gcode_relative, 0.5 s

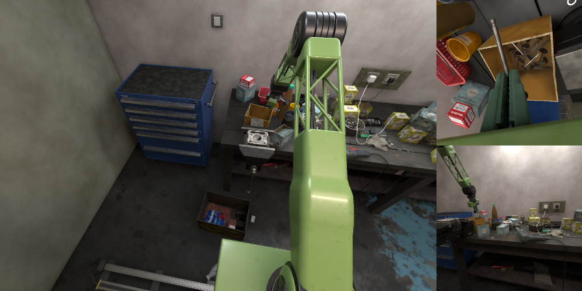R 1066 37 209, 34 3 -94, -91 27 -32, 5. Base. Camera 17 208 995, 64 11 -76, 17 -99 0

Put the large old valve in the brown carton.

G91 G1 X18.2 Y25.8 Z-20.3 A-2.2 B-4.3 C-0.3 S0.0
